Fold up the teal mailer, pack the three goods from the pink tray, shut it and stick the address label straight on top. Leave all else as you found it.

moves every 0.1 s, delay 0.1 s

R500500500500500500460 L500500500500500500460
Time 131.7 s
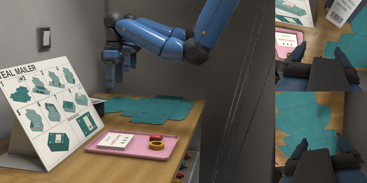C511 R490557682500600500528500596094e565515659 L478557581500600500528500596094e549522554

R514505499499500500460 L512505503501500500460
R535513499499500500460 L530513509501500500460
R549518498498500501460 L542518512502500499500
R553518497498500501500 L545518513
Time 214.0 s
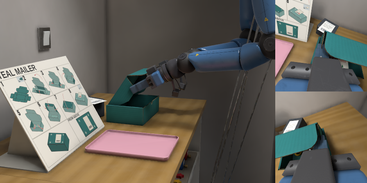C511 R510564631417544534540506591002e626516651 L494564584413544523522493597002e605513523

R508510500504498510500 L507509497502501511500
R506509500505499510500 L505509497502501510500
R504510500505499510500 L503510497502501510500
R504510500505499510500 L502510498501502510500
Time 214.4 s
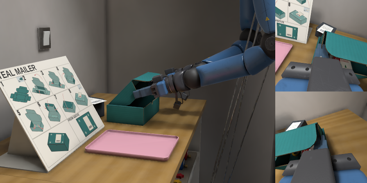C511 R513568631410528534536505593002e625516651 L497568583407528526525494597002e604513523

R504510500504499510500 L503509498501502510500
R503506500503499507500 L502506499501501506500
R502502500 L501502500501501502500
hold
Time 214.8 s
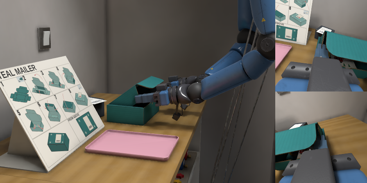C511 R514571631407516533534504594001e622517650 L498571583405516529528496596002e602514524

hold
R502500499500500501522
R504500499
R506499498
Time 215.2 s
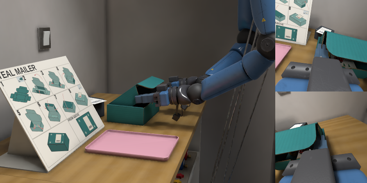C511 R515571631407516534535504594002e623517650 L498571583406515529529496596002e602514524

R511497499502500499500
R523494505511500491500
R533489513521501482500
R528477517522502479500
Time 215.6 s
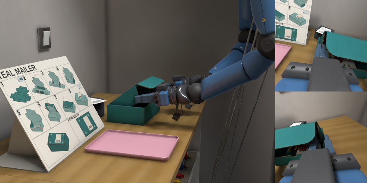C511 R522569632409521536535490593023e629515657 L498571582406516529529496596002e603514524

R517466515519503479530
R504462505515502478500
R494463493512498476500
R485471478511492474500
